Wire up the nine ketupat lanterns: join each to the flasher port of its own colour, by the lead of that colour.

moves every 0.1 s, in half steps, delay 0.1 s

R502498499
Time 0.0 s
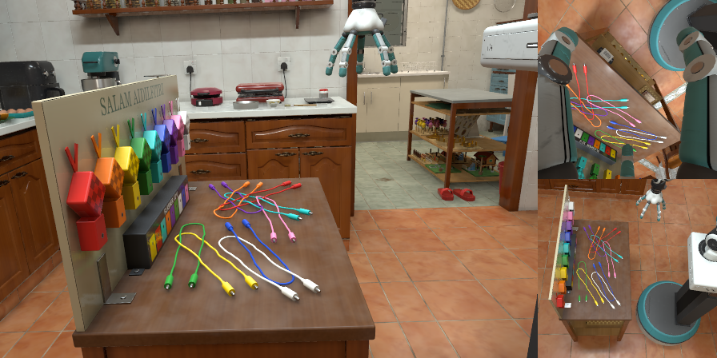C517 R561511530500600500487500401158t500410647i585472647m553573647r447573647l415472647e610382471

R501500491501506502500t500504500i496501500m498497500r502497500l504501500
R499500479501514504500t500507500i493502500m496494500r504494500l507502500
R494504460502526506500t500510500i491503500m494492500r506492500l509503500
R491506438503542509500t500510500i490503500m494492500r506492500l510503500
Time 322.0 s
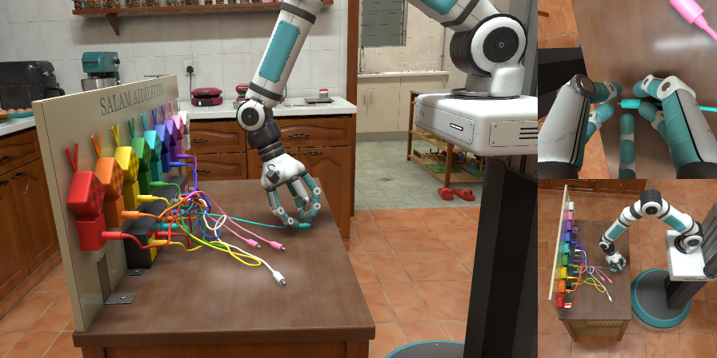C517 R517589467539590480461535585031t500475647i524492647m514517646r485520646l476492646e544444478

R519490500
R509478501m503507503
R506476506506502506500m502505502
R504480513511504515500m499500500
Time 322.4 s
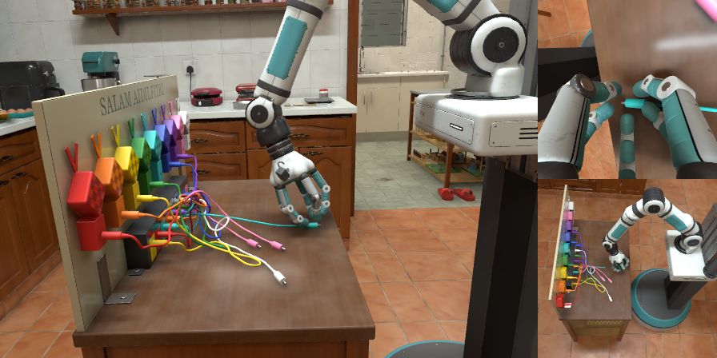C517 R521587467539590480461535585035t500475647i524492647m516523648r485520646l476492646e547442478

R507484517514504519500m498497498
R505486517515504521500m498496498
R505486517515504521500
R505486517515504521500
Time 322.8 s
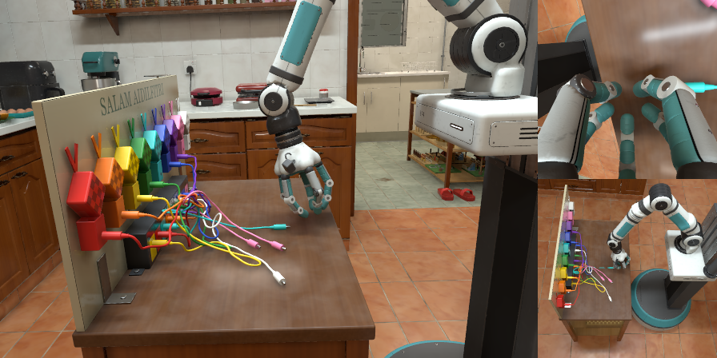C517 R521584470526596488460522589034t500475647i524492647m515522647r485520646l476492646e554434477

R505486517517504520500
R505486517517504520500
R503490511510502514500m500499500
hold
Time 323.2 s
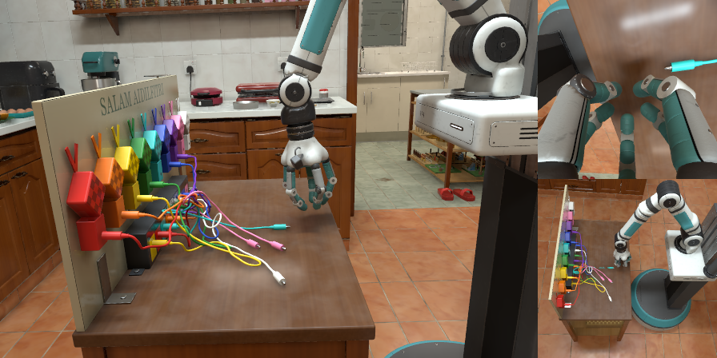C517 R521581474511599499460505592033t500475647i524492647m515521647r485520646l476492646e561428475

R501498502501500502500
hold
hold
hold
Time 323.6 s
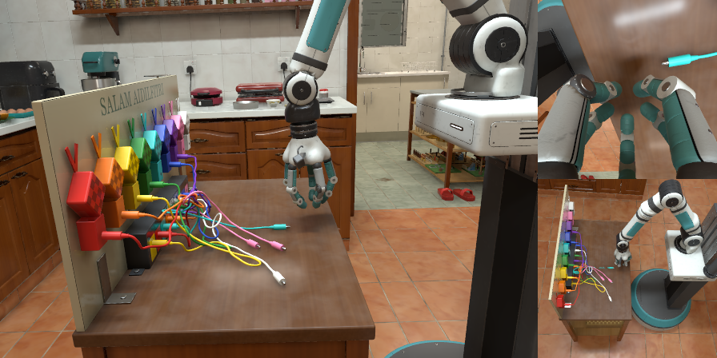C517 R521580475508600501461502592033t500475647i524492647m515520647r485520646l476492646e562427475

hold
hold
R503500503
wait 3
R487498500500502500500
R471498501500506500500
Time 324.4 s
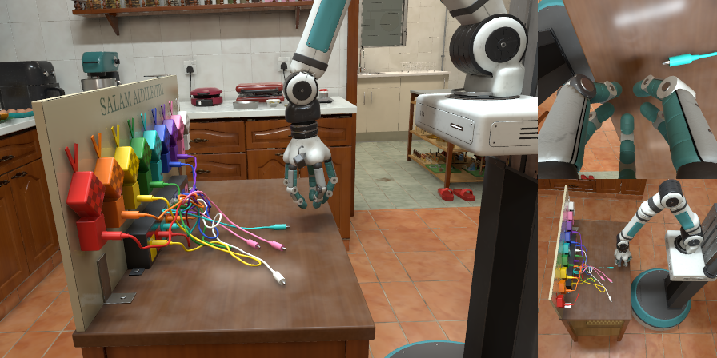C517 R522581475509600501461503592033t500475647i524492647m515520647r485520646l476492646e562427475

R450498501500508500500
R437498498500510500500
R441498497498510501500
R452498500498508501500
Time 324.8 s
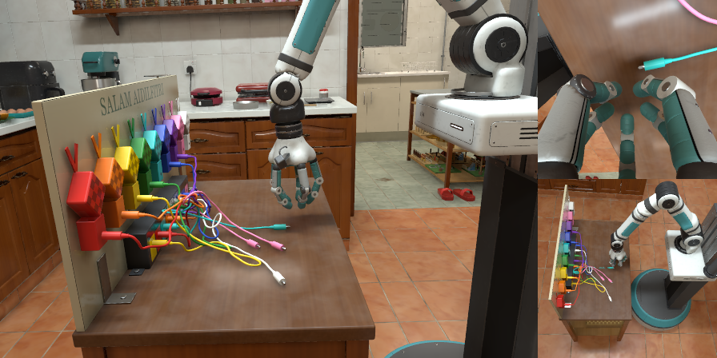C517 R511580474509600501466502594033t500475647i524492647m515520647r485520646l476492646e558430475

R469498501
R484498501500502500500
hold
hold
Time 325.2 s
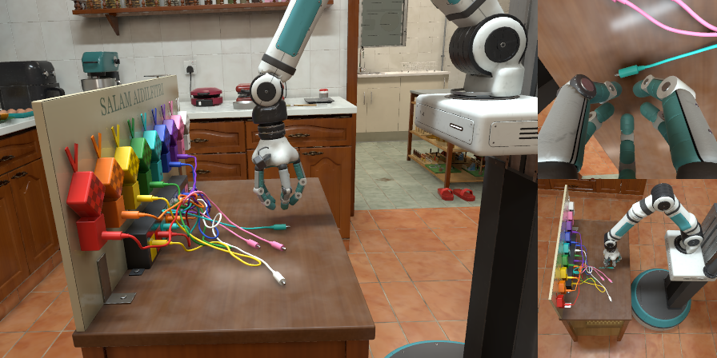C517 R504580474509600500470503595033t500475647i524492647m515520647r485520646l476492646e555433475

hold
R498504494494500494500
R495510489485502486500
R493512485482502482500
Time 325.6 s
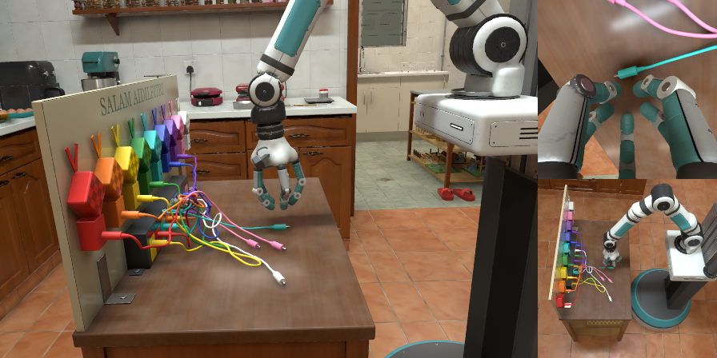C517 R503581473511599498470505595033t500475647i524492647m515520647r485520646l476492646e554434475

R495512485482500482500
R497512484482500482500
R496512487482502482500
R496512487482502481500
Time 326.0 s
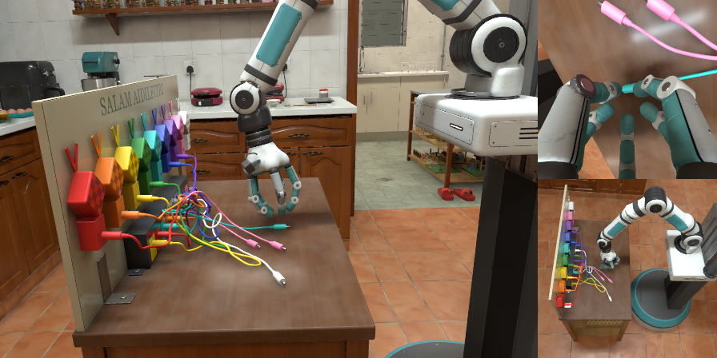C517 R502584469524596485472522594033t500475647i524492647m515520647r485520646l476492646e547441478

R496514487482502482500
R500516492489500491500
R501518498495500497500
R502514501
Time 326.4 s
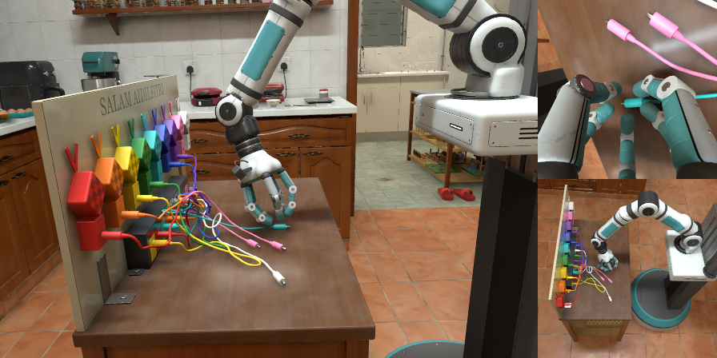C517 R501587466535590474476535591033t500475647i524492647m515520647r485520646l476492646e541449480

R503508503
R513504500
R524502497m501503501
R538500493m502505502
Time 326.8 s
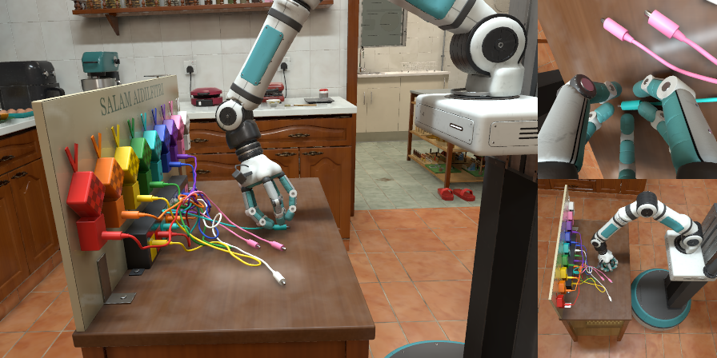C517 R502589466535590474477536590030t500475647i524492647m513516645r485520646l476492646e540450480

R548500492
R554500492m502506503
R554500492m502506503
R544502495m502507503
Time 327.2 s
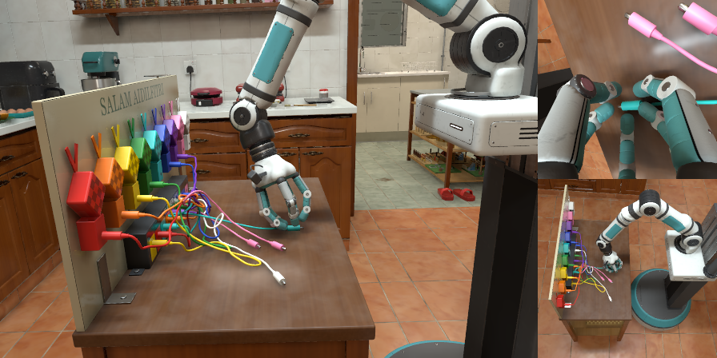C517 R511589464535590474476536590031t500475647i524492647m513517645r485520646l476492646e543446479

R532500496
R520488498m503507504
R508476500502500501500m504507504
R506476506509500508500
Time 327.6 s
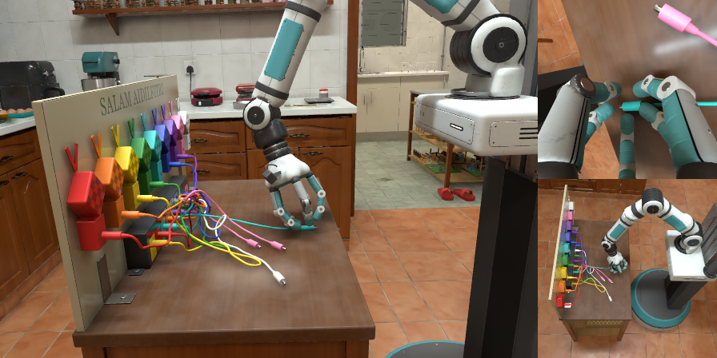C517 R517588463535590474477536590033t500475647i524492647m514521647r485520646l476492646e546443478

R506480513513500515500m499498499
R507484517516498518500m498496498
R508486519518498518500
R507486517518500518500
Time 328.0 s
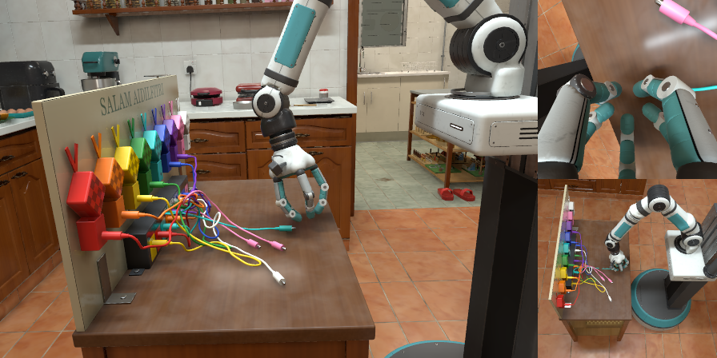C517 R518584466526595482473525593035t500475647i524492647m515523648r485520646l476492646e552436477

R507486517518500518500
R508486519518500519500m500499499
R507486517518498518500
R505490509510498512500
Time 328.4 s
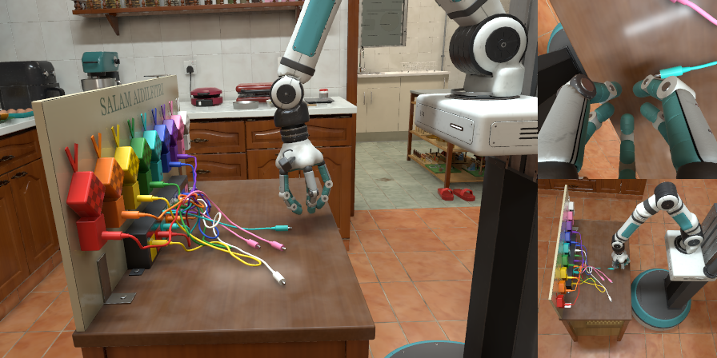C517 R519582470513599495471509595033t500475647i524492647m514520647r485520646l476492646e559430475

R503496503503500503500
hold
hold
R492498502
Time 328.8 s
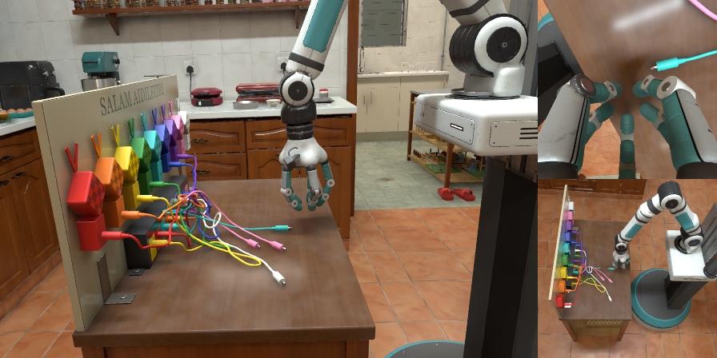C517 R519581471508600500470503595033t500475647i524492647m514520646r485520646l476492646e561428474

R478498504500502500500
R462498507
R452500508500504500500
R454500506
